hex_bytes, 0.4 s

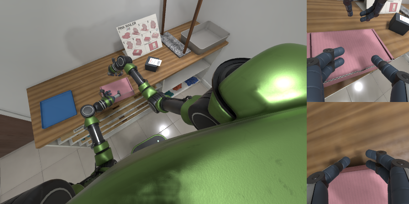R -312 674 577, -28 89 36, 93 15 35, 29, tips 0 -24 146, 12 23 146, -12 22 146. L -295 664 395, 4 52 85, 99 -15 4, 52, tips 0 35 146, 12 -34 147, -12 -34 147. Base. Camera 1593, 0 90 43, 100 0 0

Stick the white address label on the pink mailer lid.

74EC4D77C664B9F2FFC388008008008008008008008008009F278193F852481379E3C8007408018008BD8028008AD801800800800
